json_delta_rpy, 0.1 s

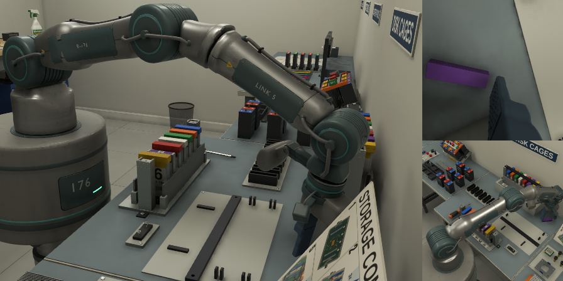R 739 21 891, -18 8 -98, -90 39 20, 83. Base. Camera 937 -625 1343, -50 80 -34, 84 54 2

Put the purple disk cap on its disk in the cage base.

{"arm": {"position": {"x": 0.4, "y": -0.2, "z": -6.0}}}
